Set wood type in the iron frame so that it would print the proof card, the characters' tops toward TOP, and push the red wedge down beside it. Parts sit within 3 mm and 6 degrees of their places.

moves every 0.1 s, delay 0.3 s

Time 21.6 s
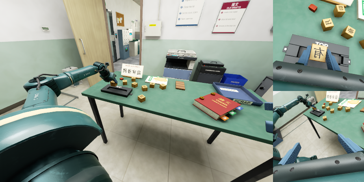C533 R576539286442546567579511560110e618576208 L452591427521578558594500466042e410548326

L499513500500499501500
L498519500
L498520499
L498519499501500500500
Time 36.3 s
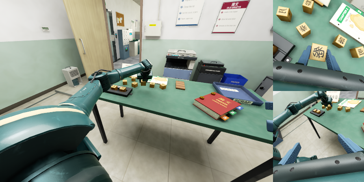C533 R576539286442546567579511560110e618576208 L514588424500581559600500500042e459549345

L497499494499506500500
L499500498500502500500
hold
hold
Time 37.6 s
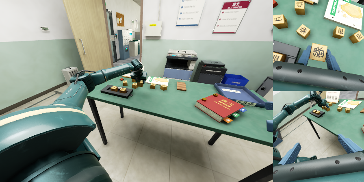C533 R576539286442546567579511560110e618576208 L509586417515581557597500474042e440550342

B527535500
B528537500
B529538500
B529538500
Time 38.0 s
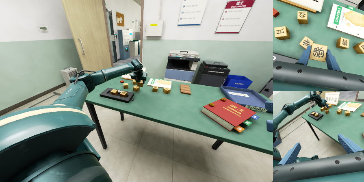C533 R576539286442546567579511560110e618576208 L509586417515581557597500474042e440550342

B528537500
B527536500
B526533500
B524530500
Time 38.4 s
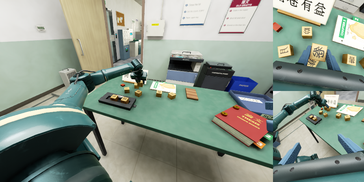C533 R576539286442546567579511560110e618576208 L509586417515581557597500474042e440550342

B521527500
B518523500
B514519500
B510514500
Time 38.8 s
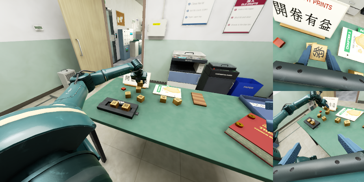C533 R576539286442546567579511560110e618576208 L509586417515581557597500474042e440550342

B506509500
hold
hold
hold
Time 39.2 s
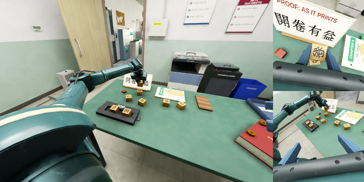C533 R576539286442546567579511560110e618576208 L509586417515581557597500474042e440550342

L497499493500505500500
L493500485500511500500
L488500474500519500500
L485499465500526500500
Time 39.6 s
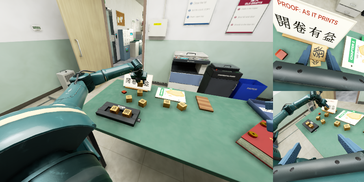C533 R576539286442546567579511560110e618576208 L509586417515581557597500474042e440550342

L482499460500530499500
L481499459499531500500
L481499459499531500500
L481499458500531500500
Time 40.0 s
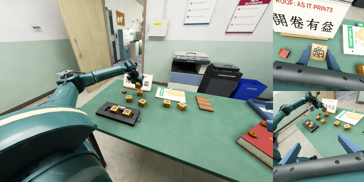C533 R576539286442546567579511560110e618576208 L505586407529581552587501451042e427549337

L480499457500531500500
L480499457499531499500
L480499458499531499500
L479499458500531500500
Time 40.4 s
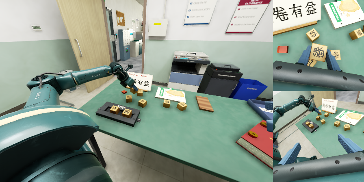C533 R576539286442546567579511560110e618576208 L497586390548581534557501418042e410546326

L478499457500531500500
L478499457499531500500
L478500458499530500500e489498485
L480503461500528500500e491501487
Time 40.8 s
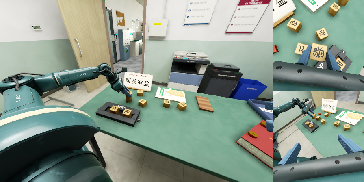C533 R576539286442546567579511560110e618576208 L488585372558581510516501401042e401542316

L486509474500519500500e495500492
L493515487499510500500
L498512496
hold
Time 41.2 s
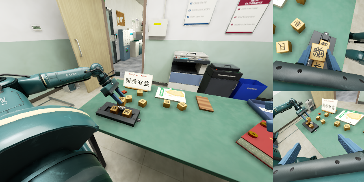C533 R576539286442546567579511560110e618576208 L480586354557581485474501403042e396541309

L500500500
hold
L500501500
L500506500
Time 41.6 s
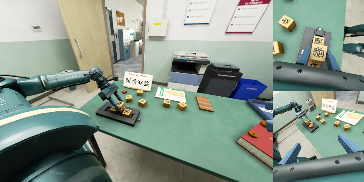C533 R576539286442546567579511560110e618576208 L478590351555581480466500406042e395540308

L501512501
L501517501
L501519501
L500518500501500500500
L500517500
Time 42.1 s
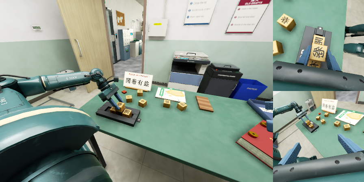C533 R576539286442546567579511560110e618576208 L478593351555581480466500406042e396541309

L500514500
L500510500
L499505500
hold
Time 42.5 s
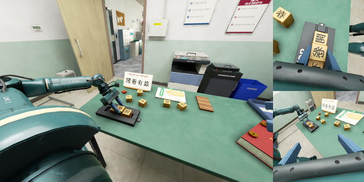C533 R576539286442546567579511560110e618576208 L478600351555581480465501406042e396541310

hold
L500501500
hold
L500501500500500500515
hold
L500500500
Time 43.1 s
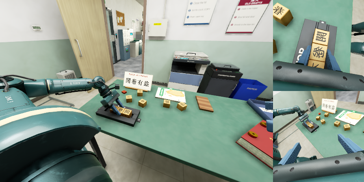C533 R576539286442546567579511560110e618576208 L478603351555581480465501406042e396541310

hold
hold
hold
hold
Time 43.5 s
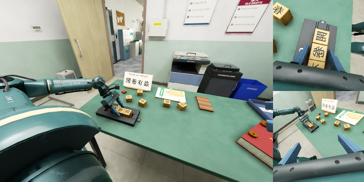C533 R576539286442546567579511560110e618576208 L478603351555581480465501406057e397541310

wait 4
L500500501
hold
hold
hold
L500492500
L501482501
L505471508500499500500
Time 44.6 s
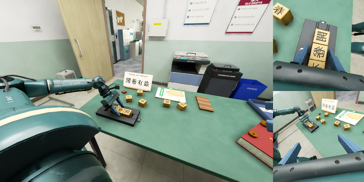C533 R576539286442546567579511560110e618576208 L478603352555581480466501406057e397541310

L510467518500497500505
L517477531500495500500
L523491541500494500500
L527500546500493500500
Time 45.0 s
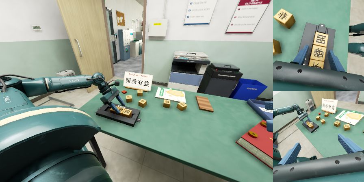C533 R576539286442546567579511560110e618576208 L479596353556581481466501406057e397541310

L527502546500492501500
L526503546500492501500
L526503547501492500500
L527503547501492500500e538505526
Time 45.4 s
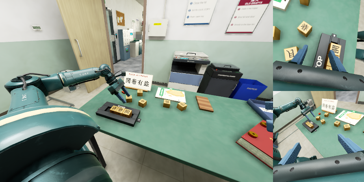C533 R576539286442546567579511560110e618576208 L488590368557581485474500403062e405545321

L526502547501492501500
L526502547501492501500
L525503544501493501500
L520502535501494500500
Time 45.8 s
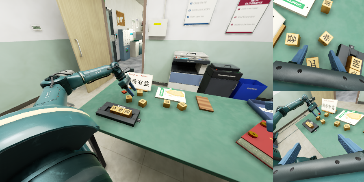C533 R576539286442546567579511560110e618576208 L499591388558581491485499401062e421549333

L512501523501496500500
L505500512
hold
L500501501
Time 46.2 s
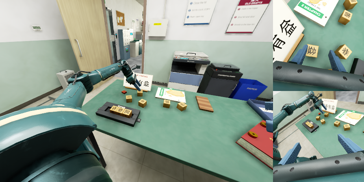C533 R576539286442546567579511560110e618576208 L509592405558582496495499400062e440550342

hold
hold
hold
L499507500500499500500
